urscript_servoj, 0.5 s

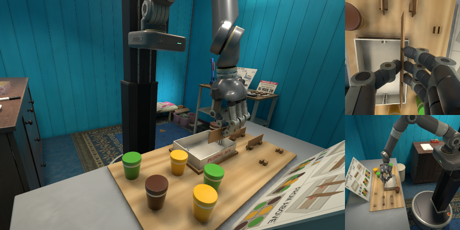R joints 4 57 -10 99 39 31 -56, 624 -66 121, 12 17 -98, 99 -7 11, 0, tips 0 -12 176, 30 9 178, 0 9 178, -30 10 178. Torso joints 923. Base. Camera 880 -559 341, -70 63 -34, 65 76 8
servoj([0.0697, 0.9962, -0.1747, 1.7288, 0.6798, 0.5376, -0.9850])
rq_move(255)
set_thumb([0.000, -0.012, 0.176])
set_index([0.030, 0.009, 0.178])
set_middle([0.000, 0.009, 0.178])
set_ring([-0.030, 0.010, 0.178])
set_torso([0.923])
set_base([0.000, 0.000, 0.0000])

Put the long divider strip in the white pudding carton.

servoj([0.1883, 0.9833, -0.1503, 1.8162, 0.7306, 0.4737, -1.1303])
set_thumb([0.000, -0.003, 0.172])
set_index([0.030, 0.005, 0.176])
set_middle([0.000, 0.005, 0.176])
set_ring([-0.030, 0.005, 0.176])
set_base([0.000, 0.000, -0.0001])
